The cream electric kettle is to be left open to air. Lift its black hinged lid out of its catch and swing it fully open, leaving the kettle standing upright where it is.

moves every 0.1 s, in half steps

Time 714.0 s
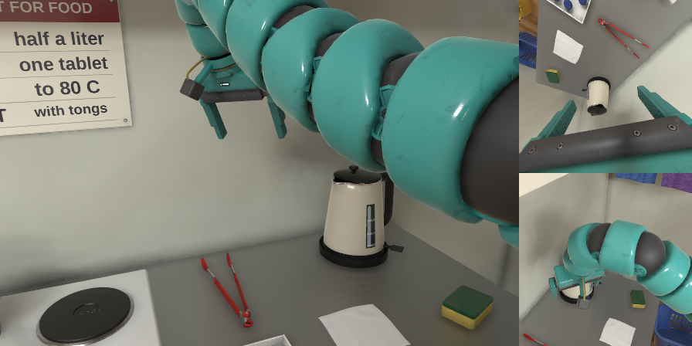C518 R496538425526590535411509544110e501495354

R500498497500500500460
R509500506504510505460
R520502520508524511460
R535506538514540519500
R548508552520554527460
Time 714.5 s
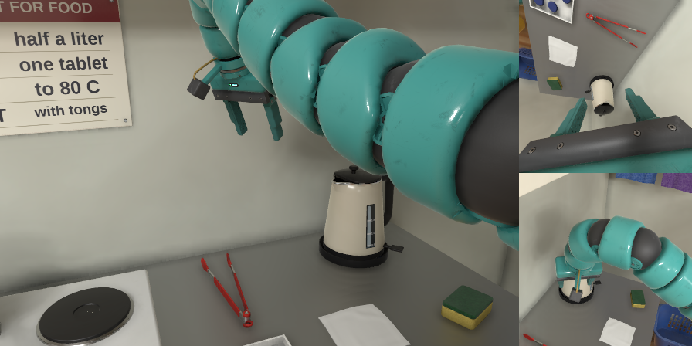C518 R501539431524590536422496563060e504496357

R556508556524562532472
R558508556523564535500
R559506554523564535500
R562508554521564536500
R562508551521564536500
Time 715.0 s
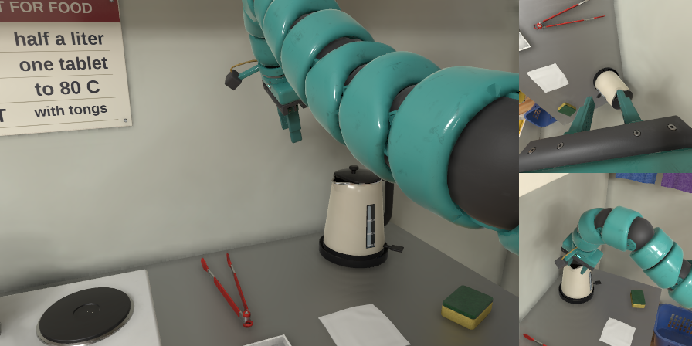C518 R516542445519589541471466589042e516501367

R562508551520564537500
R563510548518564539500
R561512547518562539500
R563512548518562539500
R561514547517562540500
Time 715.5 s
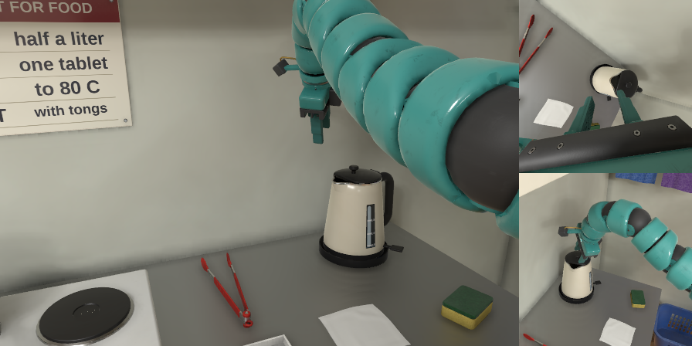C518 R535546460514588546544453576042e529502375

R561514547515562541500
R563514546513562542500
R561516547513562542500
R560520545513562542500
R559524546515562544500
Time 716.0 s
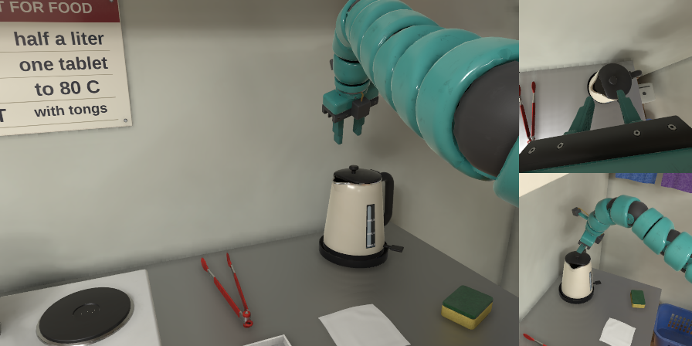C518 R551551474509586551592473529042e543501384

R556530546511560546500
R542530541509552540500
R524528530507540530500
R506518518506524518500
R501506504
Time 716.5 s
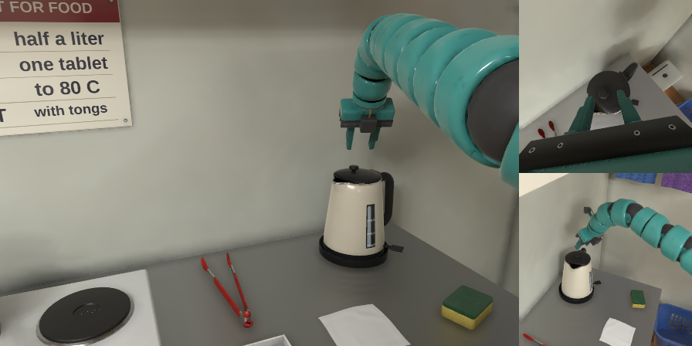C518 R560558483505584554600499492042e554503391

Re508554507
Re506552505
hold
R496504498500498500500
hold
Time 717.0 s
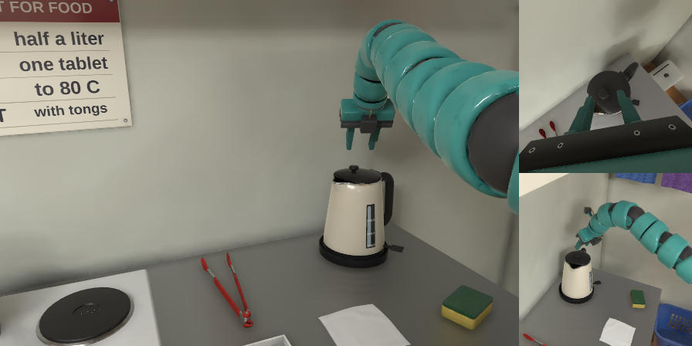C518 R560558483504584554600500492042e555510392

hold
hold
R499496496
R498496494
hold
R496496495
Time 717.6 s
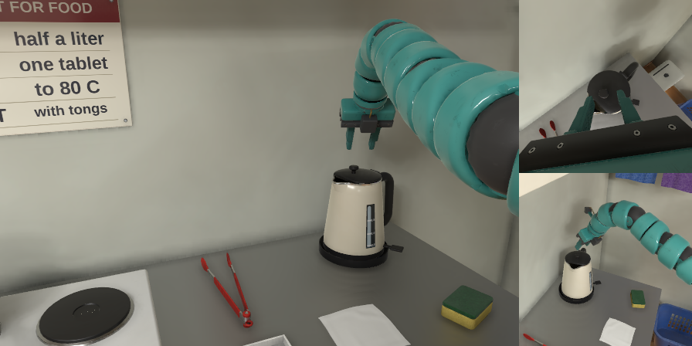C518 R560558482504584554600500492042e554510391

hold
hold
R496510498
R494524502
R492538506
R494546509500498500500
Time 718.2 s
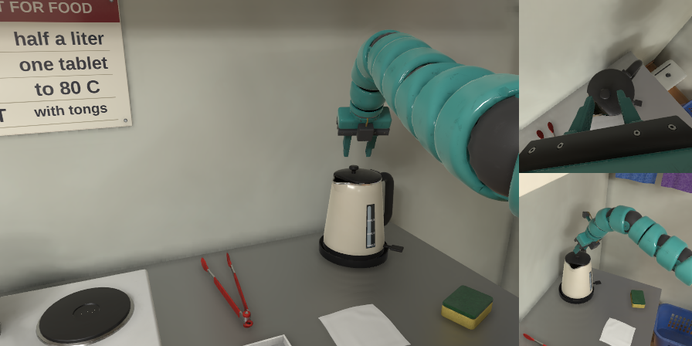C518 R558564484504584554600500493042e554512392

R498550514
R496546518
R499534516
R500522510
R500508503503498500500
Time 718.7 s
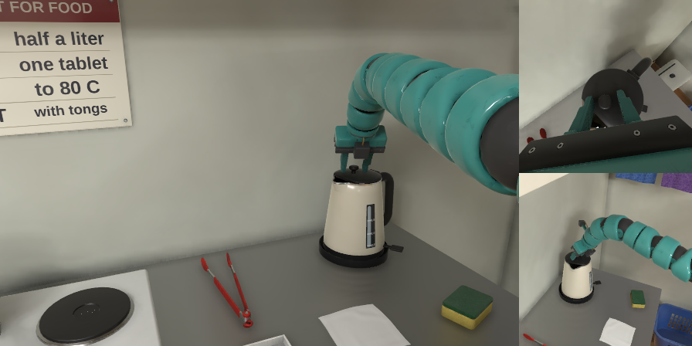C518 R558574488504584554600500493042e556516397

hold
hold
R498498497
R498498497500500500479
hold
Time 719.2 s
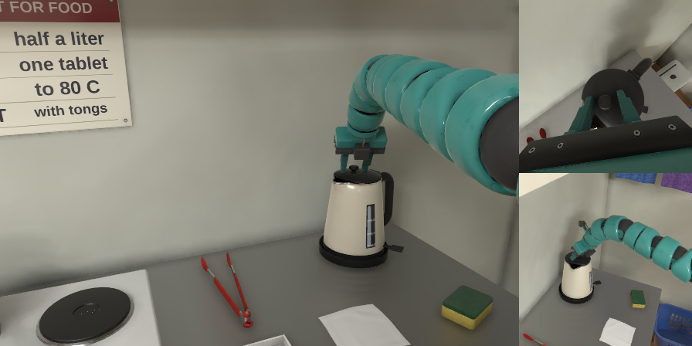C518 R558574488503584555600500494042e556517397

hold
hold
hold
R500492497500500507500e514498505
R502486499499500516500e525500507
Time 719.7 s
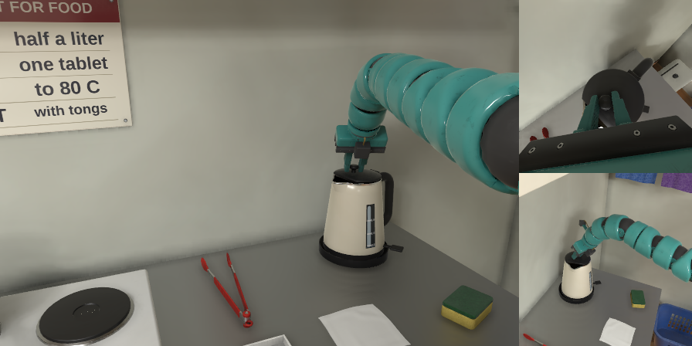C518 R558574488502584555600502494024e557516397

R506480501502502526500
R507476502504504532500e542494504
R509468506504506536500e550500503
R512472506504506536500e550504503
R515474507504508536500
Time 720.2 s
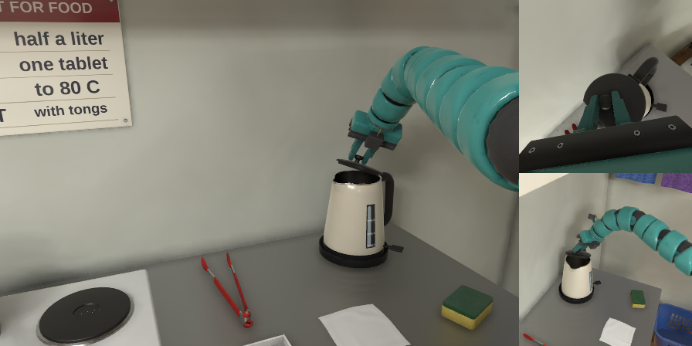C518 R561568490480580557595531491024e569515397

R516474508503510535500
R519476509500514534500
R520478510500514534500
R523480511500514534500
R524484510499516533500
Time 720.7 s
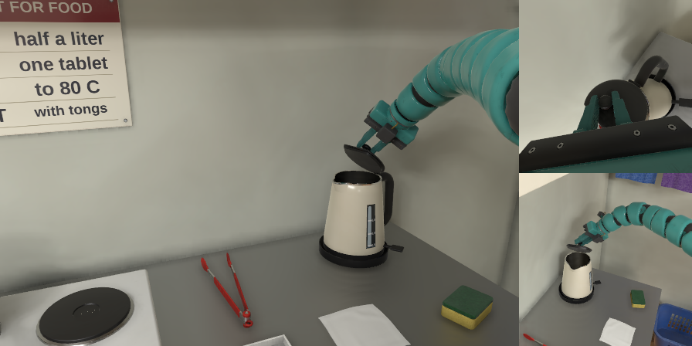C518 R566562493461568562576562480024e582508399

R523486511498518531500
R524488512495520531500
R525490514494520529500
R527492513494520529500e520574503
R523496511492520526500e513578501
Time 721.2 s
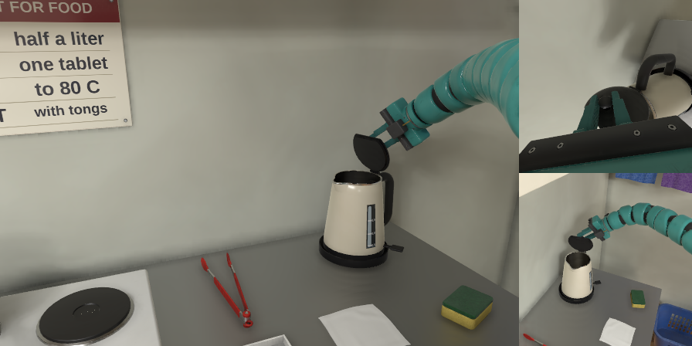C518 R573560498455559567551579466024e591511400

R516498508492518523500
R515498507494514519500
R512500503495510514500
Re513508508
R500498497e505514504
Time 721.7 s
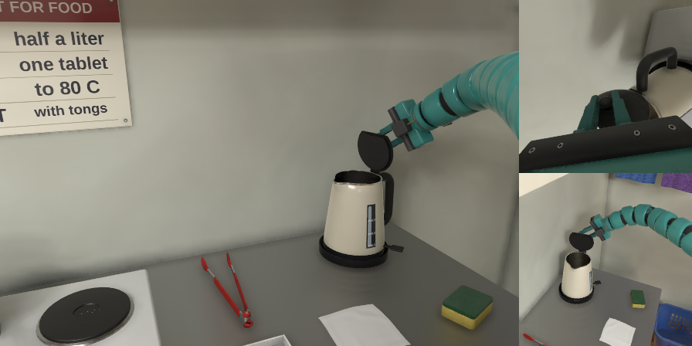C518 R576560499453556568537582457024e595515401

R498498497500500500500e501514502
hold
hold
R499498498500500500513
hold
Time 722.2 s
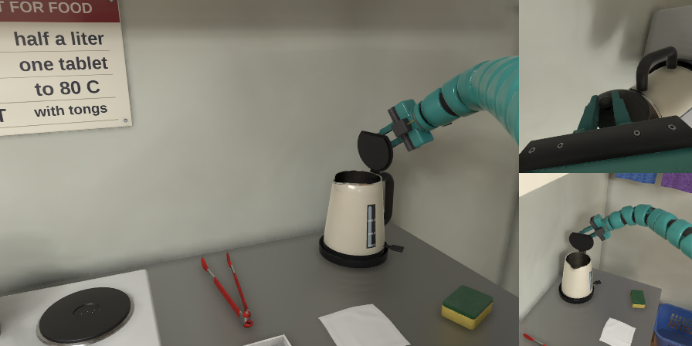C518 R576560499453557568537582457023e595516401

R500498497
hold
hold
hold
R500494493
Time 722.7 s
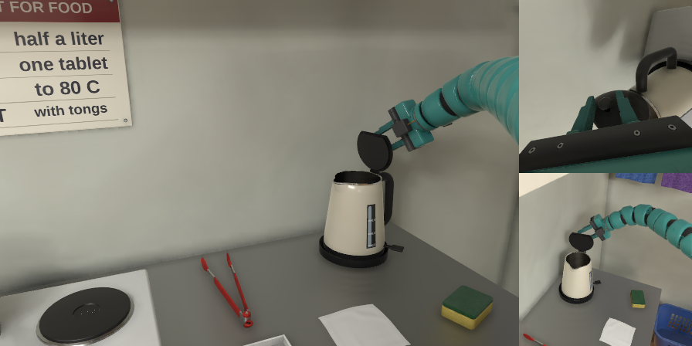C518 R576560500453557568537582457036e595516401

R508486484
R521474475
R536456461
R548440450
R553426447
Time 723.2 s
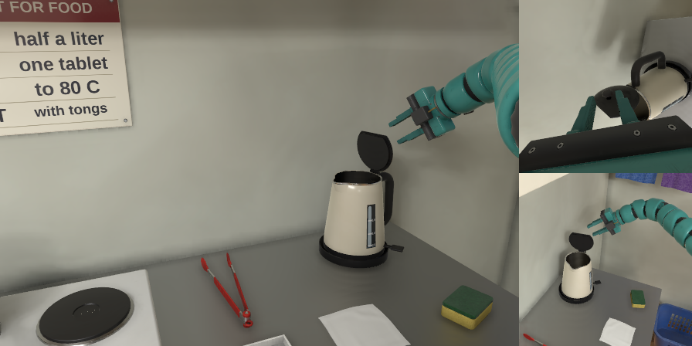C518 R586550491454556568537582457036e596512395

R550420449
R541424461500500500500
R526444471
R508468484
Re538578507
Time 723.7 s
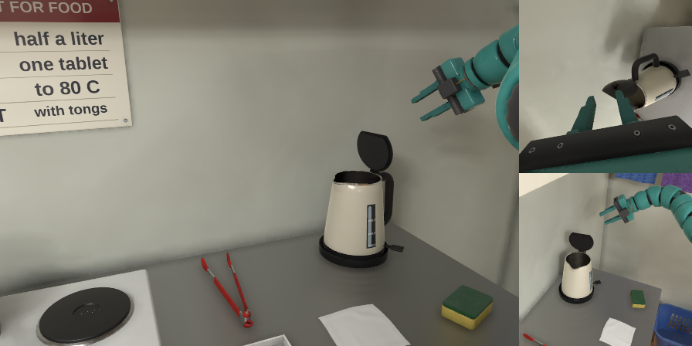C518 R593536483454556568537583457036e600505388

hold
hold
hold
hold
hold
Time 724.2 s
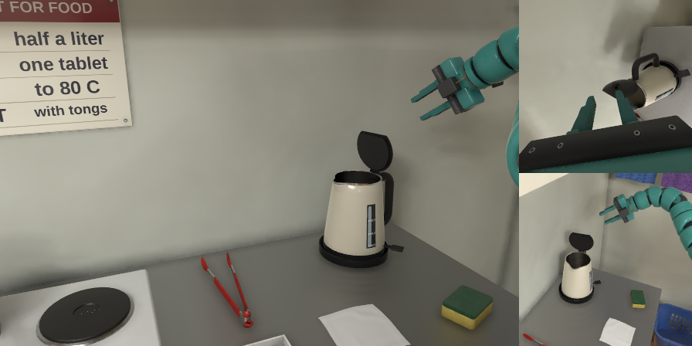C518 R593536483454557568537582457036e604515389

hold
R500498497
hold
hold
hold
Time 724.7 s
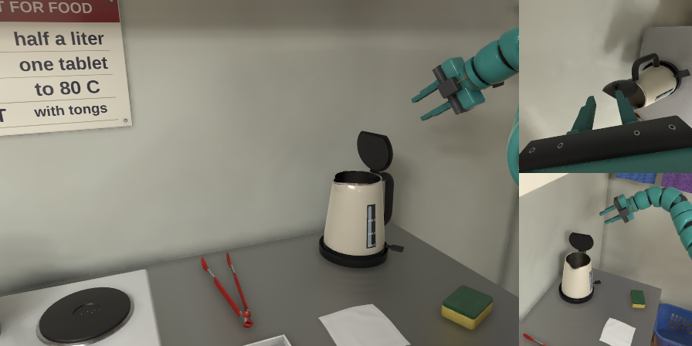C518 R593536483453556568537582457036e604515389

hold
hold
hold
hold
hold
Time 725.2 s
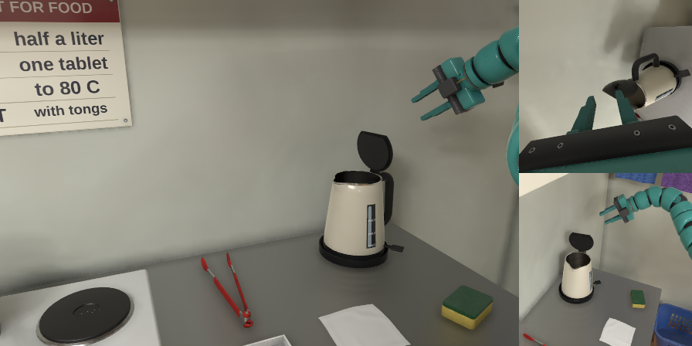C518 R593536483453556568537582457036e604515389

done
